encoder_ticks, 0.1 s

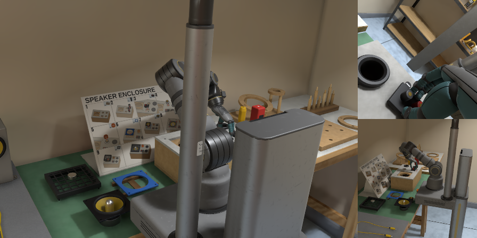R joints -3 54 -61 86 15 87 121, 321 -294 146, 0 0 -100, -100 -2 0, 21, tips 13 22 104, 20 54 105, 6 57 105. Torso joints 578. Base. Camera -610 590 729, 75 -54 -38, -57 -82 5
2013,2659,1353,3028,2219,3035,3420,21,13,22,104,20,54,105,6,57,105,578,0,0,2048

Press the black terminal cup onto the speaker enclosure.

2022,2677,1366,3022,2230,3025,3424,0,15,42,98,18,45,102,5,47,101,577,0,0,2048
